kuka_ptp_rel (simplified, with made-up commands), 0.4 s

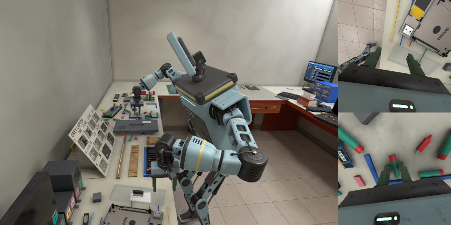R joints 43 103 -51 97 101 -55 96, 323 -627 819, 1 1 -100, -98 18 -1, 27. L joints 91 70 -65 113 83 -95 -65, 443 379 906, -1 1 -100, 96 -28 -1, 70. Torso joints 411. Base. Camera 689 991 1530, -35 -85 -39, -93 37 4

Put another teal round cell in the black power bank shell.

R: PTP_REL {A1 -0.18, A2 -0.30, A3 0.41, A4 -0.06, A5 -0.71, A6 -0.58, A7 0.52}
R: GRIP(15.1)
